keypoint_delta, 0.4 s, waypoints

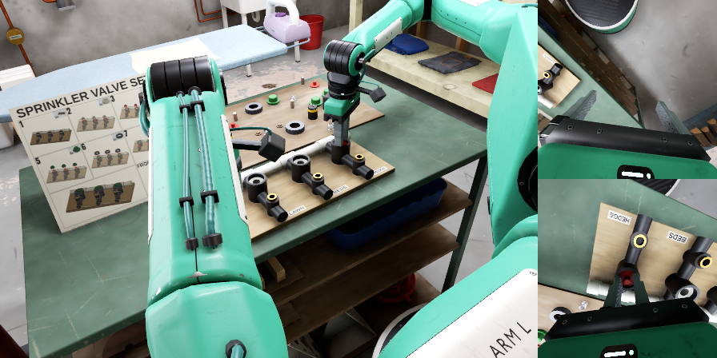R 137 545 865, -1 100 0, -52 0 -85, 21. L -104 389 401, 0 100 0, -37 0 -93, 110. Base. Camera 629, -5 61 79, 100 8 0

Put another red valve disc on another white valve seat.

R499485511500500496503500504 L500500500
